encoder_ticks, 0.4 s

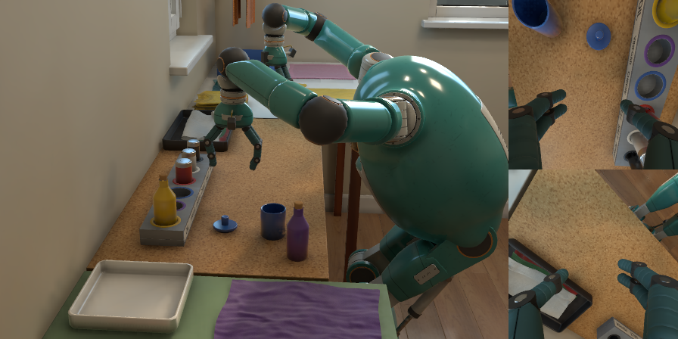R joints 127 81 -63 121 116 -102 -65, 412 -195 156, 0 0 -100, -75 66 0, 71, tips 0 -45 146, 12 43 147, -12 43 147. L joints 114 97 -61 116 -71 99 53, 445 317 123, 1 0 -100, 100 7 1, 78, tips 0 48 145, 12 -47 146, -12 -46 146. Torso joints 319. Base. Camera 189 1698 663, 14 -92 -37, -99 -15 0
3497,2966,1327,3427,3365,889,1306,71,0,-45,146,12,43,147,-12,43,147,3340,3152,1359,3369,1240,3178,2656,78,0,48,145,12,-47,146,-12,-46,146,319,0,0,2048

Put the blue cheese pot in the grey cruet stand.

3498,2965,1327,3427,3364,888,1306,71,0,-45,146,12,43,147,-12,44,147,3291,3312,1363,3424,1273,3138,2549,78,0,48,145,12,-47,146,-12,-47,146,319,0,0,2048
